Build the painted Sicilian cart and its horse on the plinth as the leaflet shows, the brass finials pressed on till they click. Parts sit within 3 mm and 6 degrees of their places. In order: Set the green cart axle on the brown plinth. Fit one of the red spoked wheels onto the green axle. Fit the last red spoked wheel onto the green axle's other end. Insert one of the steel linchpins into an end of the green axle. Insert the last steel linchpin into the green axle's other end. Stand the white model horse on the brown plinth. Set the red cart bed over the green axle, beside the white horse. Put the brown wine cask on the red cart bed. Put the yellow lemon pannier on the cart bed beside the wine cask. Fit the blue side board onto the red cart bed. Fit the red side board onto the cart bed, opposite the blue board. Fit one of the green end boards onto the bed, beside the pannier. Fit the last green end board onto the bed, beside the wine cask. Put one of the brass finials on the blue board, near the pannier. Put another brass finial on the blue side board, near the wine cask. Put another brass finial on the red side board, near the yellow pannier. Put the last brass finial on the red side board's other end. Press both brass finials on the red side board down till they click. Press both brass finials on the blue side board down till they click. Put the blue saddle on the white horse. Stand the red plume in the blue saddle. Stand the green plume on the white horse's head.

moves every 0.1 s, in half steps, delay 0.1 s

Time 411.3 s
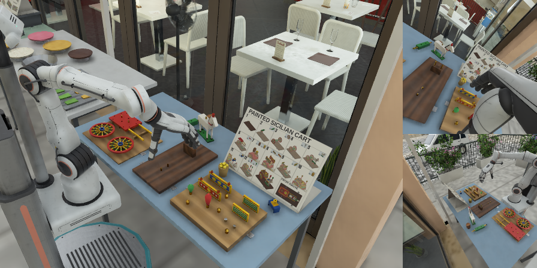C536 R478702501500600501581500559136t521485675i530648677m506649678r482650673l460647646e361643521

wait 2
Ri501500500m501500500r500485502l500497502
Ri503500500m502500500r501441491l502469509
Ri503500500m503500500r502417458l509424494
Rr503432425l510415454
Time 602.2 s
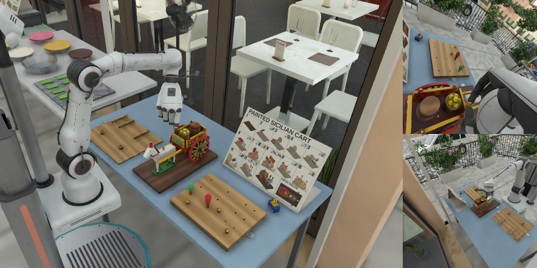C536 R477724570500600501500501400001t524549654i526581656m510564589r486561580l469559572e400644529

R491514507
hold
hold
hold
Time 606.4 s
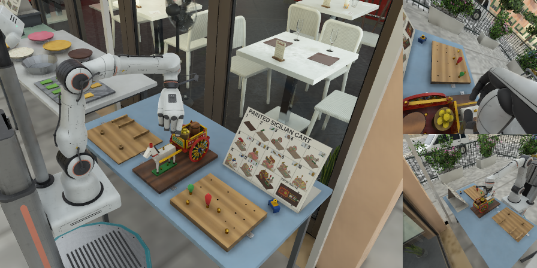C536 R480723553498600502513503401012t524542654i525591657m509561605r486557594l470556584e392641520

R519498397497480497500
R521498397497480497500
R520500399497482497500
R520500401497482497500
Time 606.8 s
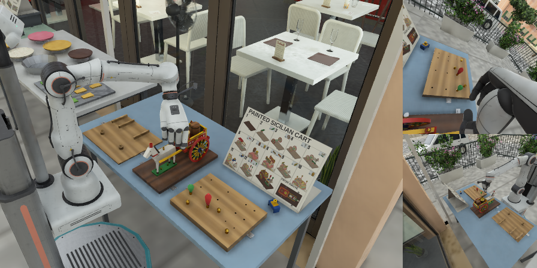C536 R485723531498600503529503404012t524542654i525591657m509561605r486557594l470556584e382640511

R520498399497480497500
R521500397497480497500
R520504401497482497500
R518520407497482497500
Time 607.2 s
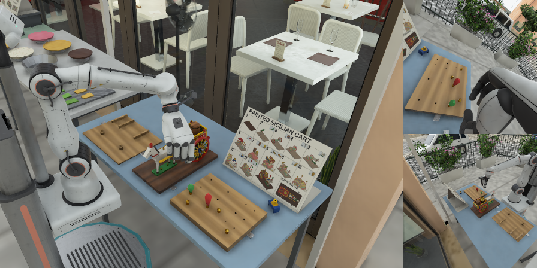C536 R490723509498600503543503410012t524542654i525591657m509561605r486557594l470556584e373640509

R517542415495482496500
R513566439495486496500
R507586462497488497500
R503598484
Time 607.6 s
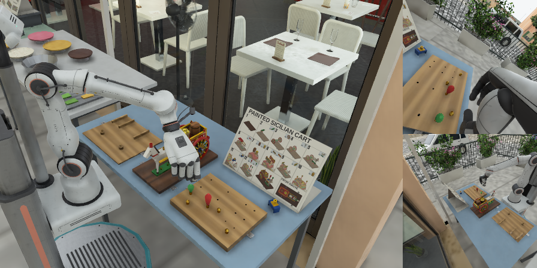C536 R493732492498600502555502416012t524542654i525591657m509561605r486557594l470556584e372641511

R499600496498496495500
R500586500497496497500
R497566501499496497500
R499536502
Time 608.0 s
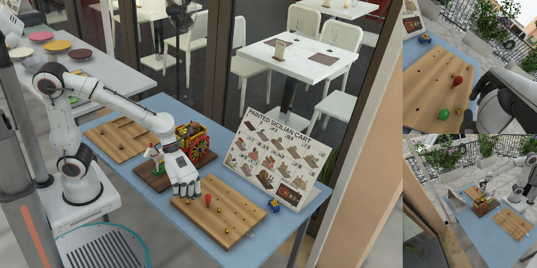C536 R494752489499600501559501419012t524542654i525591657m509561605r486557594l470556584e379640511

hold
hold
hold
hold
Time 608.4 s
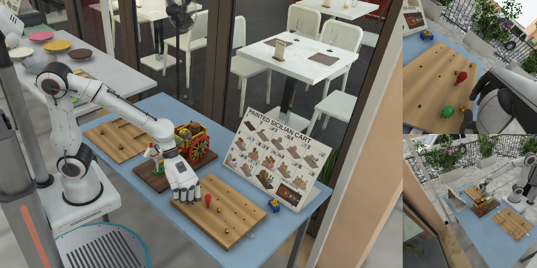C536 R494757489500600501559501419012t524542654i525591657m509561605r486557594l470556584e381640511

hold
R499500502
hold
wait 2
R500520500
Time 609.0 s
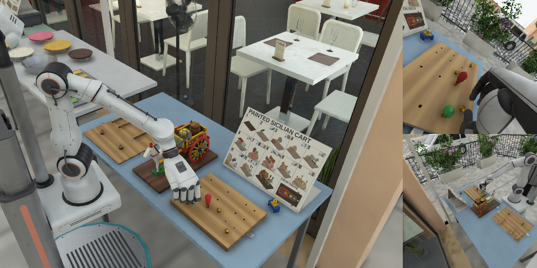C536 R494757490500600501559501419012t524542654i525591657m509561605r486557594l470556584e381640511

R500538500
R500544500
R500534500
R497518501
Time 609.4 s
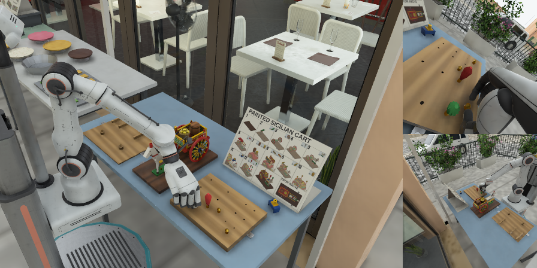C536 R494765490500600501559501419012t524542654i525591657m509561605r486557594l470556584e385640511

hold
R500500500
R500500500
Rt500505501i500495500
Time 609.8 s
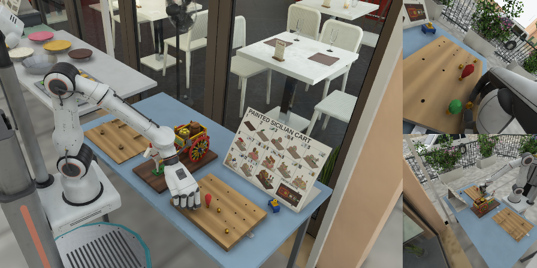C536 R494766490500600501559501419012t524542654i525591657m509561605r486557594l470556584e387640511

hold
Rt500504500i500494500
Rt500503499i501494499
Ri501494499
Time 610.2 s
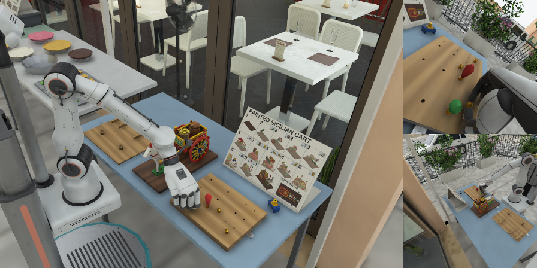C536 R494766490500600501559501419004t524547655i525586657m509561605r486557594l470556584e387640511

Rt500502500i501494500
Rt500500499i500498499m500501500
Rt501503498i501496497m500501497r500500497l500500497
Rt501507496i501493495m500499495r500500496
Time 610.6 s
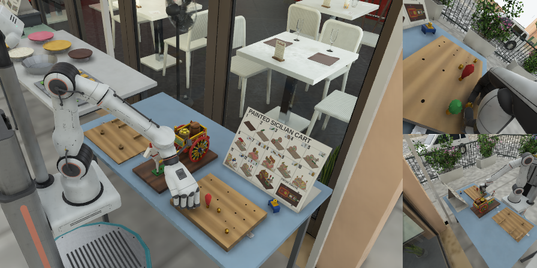C536 R494766490500600501559501419003t524548654i526582657m509562605r486557594l470556584e387640511

Rt501508497m500500495r500500496l501501496
R500490500t501509497i501493497m500500495r500500496l501501496
R500474500m500500496r500500496
R500460500m500500496r500500496l500501497
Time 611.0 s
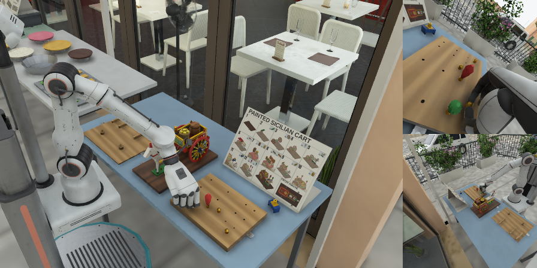C536 R494765490500600501559501419001t524549654i526581656m509562598r486557588l470557579e386640511

R498458499i501492497m500500496r500501496l500501497
R498470499m500500496r500501496l500501497
R500484500m500500496r499501496l500501497
hold
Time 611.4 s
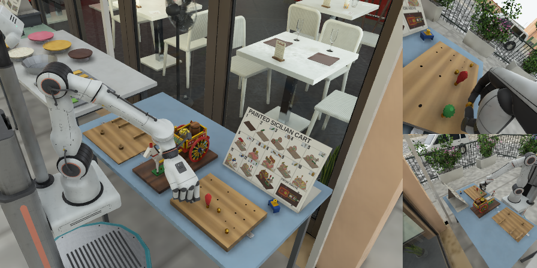C536 R494757490500600501559500419001t524549654i526581656m509562593r486558583l470558575e381640511

Rm500501497r499501497l500501498
hold
R500486500m500502498r500502498
R500460500500498500500
R500432500500496500500
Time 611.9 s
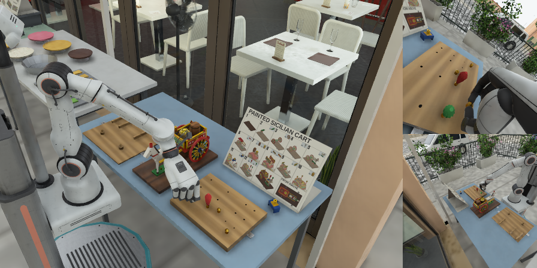C536 R494756490500600501559501419001t524549654i526581656m509563589r486559580l469559573e380640511

R498410499502494501500
R500402513501490503500
R500404532499486502500
R501426558499484502500
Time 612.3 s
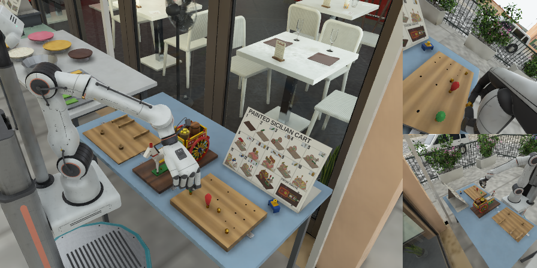C536 R494739491500600501563501422001t524549654i526581656m509564589r486560580l469559573e371641511

R501452581501484503500
R502476596501482503500
R502490603502480501500
R501496606504480501500
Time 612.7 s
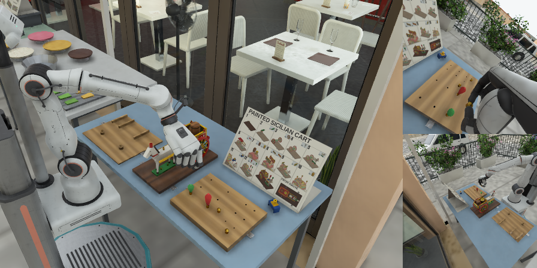C536 R494727506499600500572500431001t524549654i526581656m509564589r486560580l469559573e367641509

R502496604503482503500
R504496605503482503500
R504496605504482501500
R501496606504482501500
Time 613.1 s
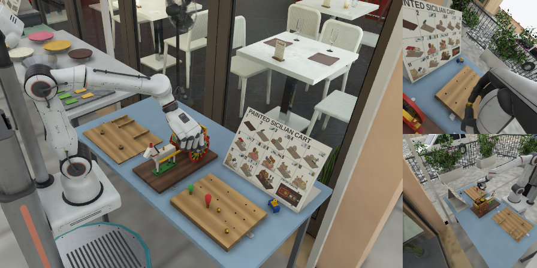C536 R494726529499600500581501441001t524549654i526581656m509564589r486560580l469559573e371641507

R499496606504480501500
R501496606504480501500
R502496604504482501500
R502498604504482501500
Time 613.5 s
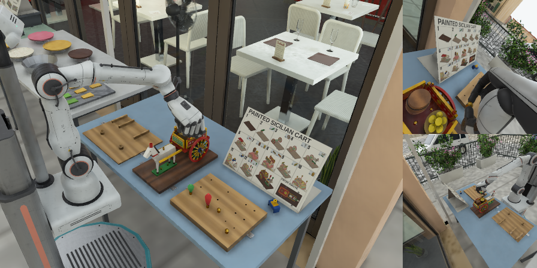C536 R495724552498600500588501453001t524549654i526581656m509564589r486560580l469559573e378640509

R501496606504482501500
R502496604504482501500
R502496604504480501500
R501506587504484501500
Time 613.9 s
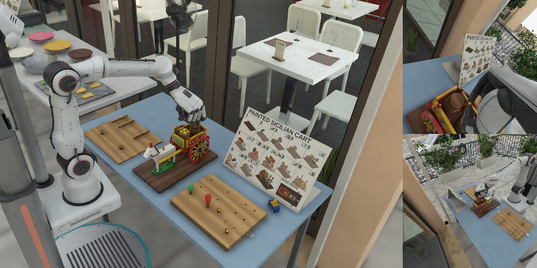C536 R495724575497600500594502465001t524549654i526581656m509564589r486560580l469559573e386640515

R500524559504488501500
R499528527
R499516508
R500502500503498499500
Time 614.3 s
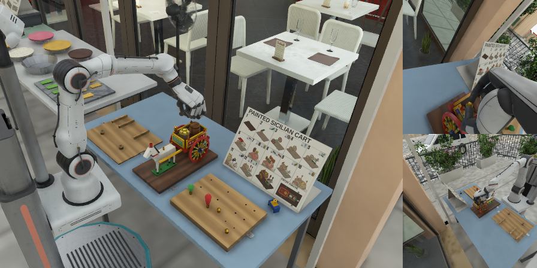C536 R495727588496600500596504473001t524549654i526581656m509564589r486560580l469559573e391641521

hold
hold
hold
R498504499
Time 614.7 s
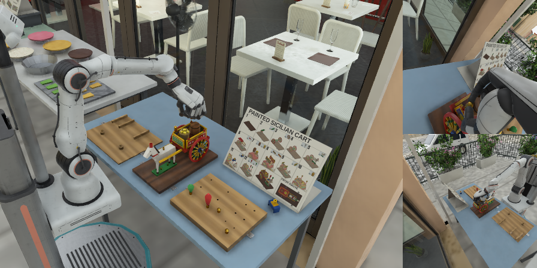C536 R495728589497600501596504474001t524549654i526581656m509564589r486560580l469559573e391641521

R498510499
R498512499498500499500
R499512497
R499514497
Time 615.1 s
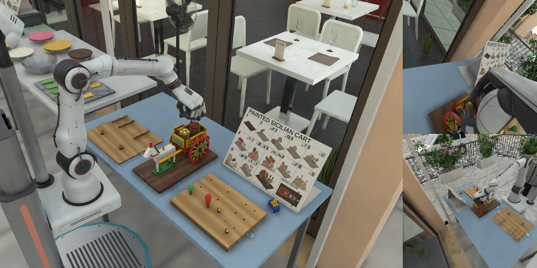C536 R495730589497600500596503474001t524549654i526581656m509564589r486560580l469559573e392641521

R499514497
R500508500
hold
R499500497
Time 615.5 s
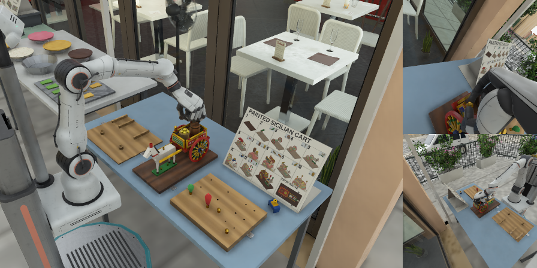C536 R495732589497600500596503474001t524549654i526581656m509564589r486560580l469559573e392641522

hold
Rt502506498i501494498r500501500
Rt500502499i500498499
Rt500499500i500501500r500499500
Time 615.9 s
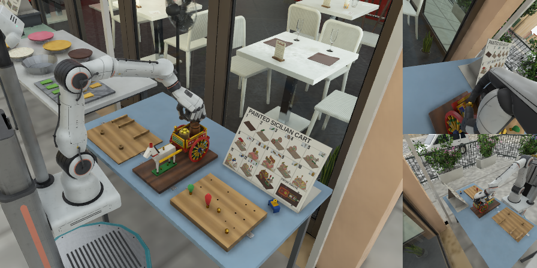C536 R495732589497600500596503474002t525549654i526581656m509564589r486560580l469559573e392641522

Rt500499500i500501500r500499500
Rt500498500i500502500
Rt500498500i500502500
Rt500494501i499507500m500499503r500500502l500499502
Rt500495500i499507500m500499508r500497504l501498505
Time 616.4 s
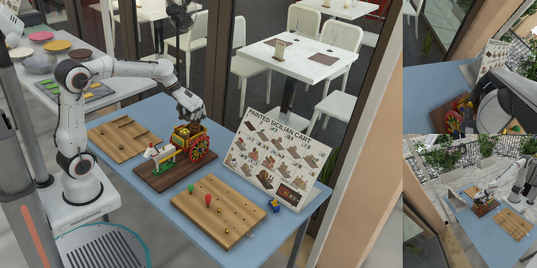C536 R495733589497600500596503474006t524546654i526584657m509564589r486559580l469559573e392641522

Rt500497500m500497510r500498508l500498504
Rm500499510r500499506l501498507
R498494499m500500508r500500504
R499480497r500500503l501499506
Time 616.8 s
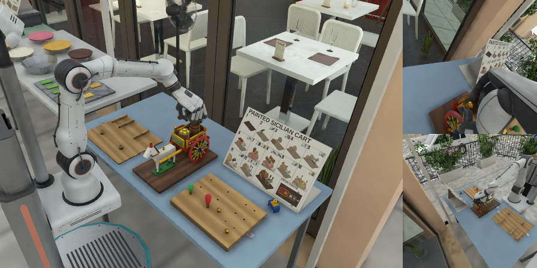C536 R495732589497600500596503474012t524542654i525591657m509561601r486557588l469556580e392641522

R501464496m500500503r500500503l500500503
R507456479500498500500r500500503l500500502
R511460457500494500500r500500503
R519476428500488500500l501500501
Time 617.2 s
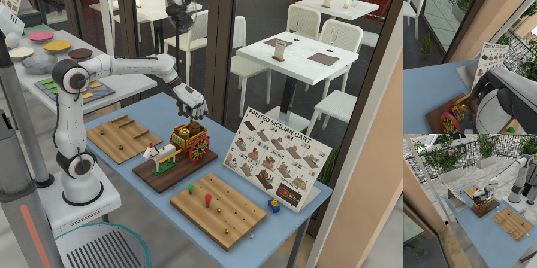C536 R496725586497600500597503475012t524542654i525591657m509561605r486557592l469556584e391641520

R525492405500486500500
R528500395502484501500
R528498395501484498500
R528498395499486497500
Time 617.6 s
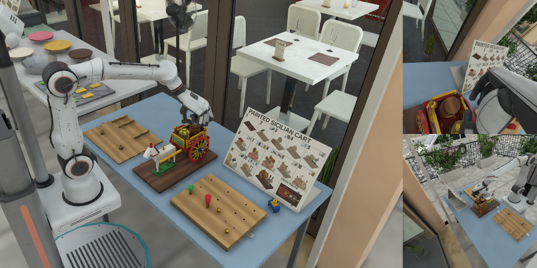C536 R502724566496600500599504487012t524542654i525591657m509561605r486557593l470556585e384640513

R527498397499486497500
R529498398501486498500
R530498396501486498500
R528500395499484497500
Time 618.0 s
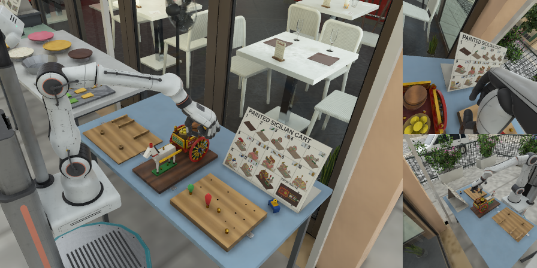C536 R508723544497600501600503498012t524542654i525591657m509561605r486557593l470556585e379640510

R527500397499484497500
R528498395499486497500
R530498396499486497500
R528500395499484497500
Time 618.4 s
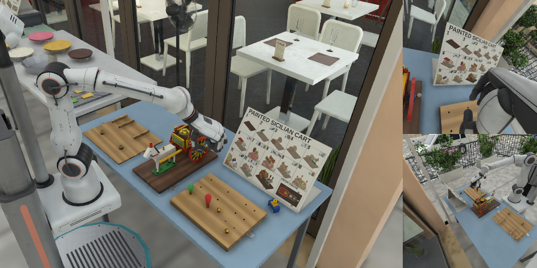C536 R515723521498600501599502510012t524542654i525591657m509561605r486557593l470556585e381640511

R528500395499484497500
R527500397498484499500
R529504400498484499500
R528518402498486499500
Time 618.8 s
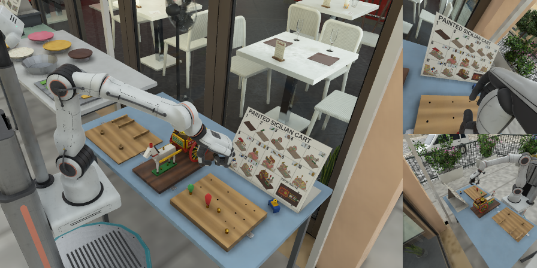C536 R521723499498600501597501523012t524542654i525591657m509561605r486557593l470556585e390641509

R525534409499486497500
R517562432501488498500
R511588455500490500500
R505602480498494499500
